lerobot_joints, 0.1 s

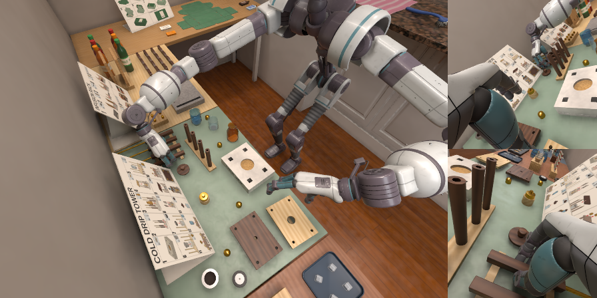R joints 107 12 -73 33 109 -79 -64, 918 -38 27, -20 2 -98, 13 99 0, 13, tips 22 41 153, 30 74 155, 6 75 155. L joints 46 81 -12 103 119 -49 -46, 681 453 179, 23 -25 -94, -63 70 -34, 119, tips 22 14 152, 30 -130 154, 6 -130 154. Torso joints 389. Base. Camera 1012 570 861, -31 -48 -82, -81 59 -4
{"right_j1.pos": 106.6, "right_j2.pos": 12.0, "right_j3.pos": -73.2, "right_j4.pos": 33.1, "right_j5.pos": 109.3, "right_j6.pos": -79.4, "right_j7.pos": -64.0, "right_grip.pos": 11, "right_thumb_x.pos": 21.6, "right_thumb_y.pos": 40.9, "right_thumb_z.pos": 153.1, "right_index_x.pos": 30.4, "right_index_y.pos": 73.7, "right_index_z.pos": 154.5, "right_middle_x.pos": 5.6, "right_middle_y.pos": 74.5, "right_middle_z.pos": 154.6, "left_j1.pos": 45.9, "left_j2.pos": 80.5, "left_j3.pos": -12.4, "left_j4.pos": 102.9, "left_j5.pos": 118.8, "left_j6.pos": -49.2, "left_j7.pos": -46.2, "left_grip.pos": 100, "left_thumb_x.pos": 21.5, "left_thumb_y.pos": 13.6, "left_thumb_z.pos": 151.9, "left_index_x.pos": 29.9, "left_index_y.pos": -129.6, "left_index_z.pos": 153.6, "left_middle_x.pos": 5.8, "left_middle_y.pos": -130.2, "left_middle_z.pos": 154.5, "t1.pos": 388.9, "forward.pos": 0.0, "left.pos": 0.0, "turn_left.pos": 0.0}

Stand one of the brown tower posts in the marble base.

{"right_j1.pos": 107.3, "right_j2.pos": 13.5, "right_j3.pos": -72.8, "right_j4.pos": 36.4, "right_j5.pos": 109.0, "right_j6.pos": -79.8, "right_j7.pos": -61.6, "right_grip.pos": 0, "right_thumb_x.pos": 22.7, "right_thumb_y.pos": 58.0, "right_thumb_z.pos": 148.0, "right_index_x.pos": 29.9, "right_index_y.pos": 62.1, "right_index_z.pos": 150.6, "right_middle_x.pos": 5.9, "right_middle_y.pos": 68.1, "right_middle_z.pos": 152.3, "left_j1.pos": 45.7, "left_j2.pos": 80.7, "left_j3.pos": -12.3, "left_j4.pos": 103.0, "left_j5.pos": 118.9, "left_j6.pos": -49.0, "left_j7.pos": -46.3, "left_grip.pos": 100, "left_thumb_x.pos": 21.5, "left_thumb_y.pos": 13.6, "left_thumb_z.pos": 151.9, "left_index_x.pos": 29.9, "left_index_y.pos": -129.6, "left_index_z.pos": 153.6, "left_middle_x.pos": 5.8, "left_middle_y.pos": -130.1, "left_middle_z.pos": 154.5, "t1.pos": 388.9, "forward.pos": -0.1, "left.pos": 0.1, "turn_left.pos": 0.0}
